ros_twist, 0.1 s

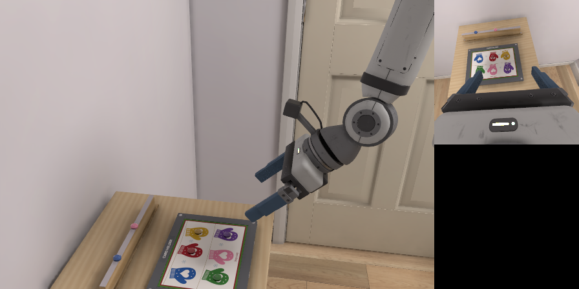R 602 172 115, 71 -17 -69, -23 -97 0, 110. Camera 683 790 548, -1 -88 -48, -100 2 -1

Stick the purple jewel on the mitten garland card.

finished: true
